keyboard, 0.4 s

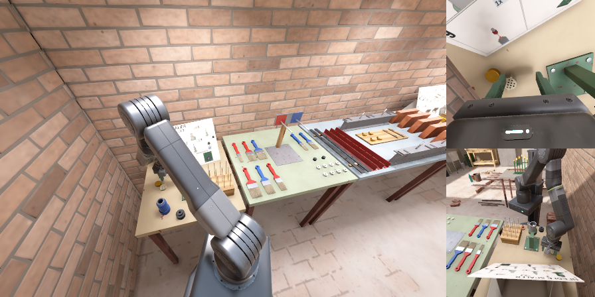R -326 726 551, 0 100 0, 100 0 0, 65. Base. Camera 768, 0 66 75, 100 0 0

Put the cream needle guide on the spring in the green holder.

> a5 s5 q15
